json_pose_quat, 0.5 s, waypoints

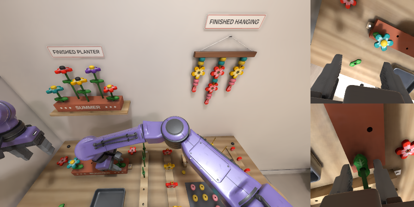R 405 110 71, 1 -35 -94, 97 -20 9, 36. L 438 378 241, 0 0 -100, 5 -100 0, 63. Base. Camera 135 -19 642, 78 -18 -60, -22 -97 0
{"right": {"position": [0.405, 0.110, 0.071], "rotation": [0.142, 0.769, 0.615, -0.105], "gripper": 0.036}, "left": {"position": [0.438, 0.378, 0.241], "rotation": [0.000, -1.000, -0.026, -0.002], "gripper": 0.063}, "base": [0.000, 0.000, 0.000]}

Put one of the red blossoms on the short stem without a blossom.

{"right": {"position": [0.403, 0.102, 0.147], "rotation": [0.138, 0.759, 0.629, -0.093]}, "left": {"position": [0.431, 0.368, 0.243]}}
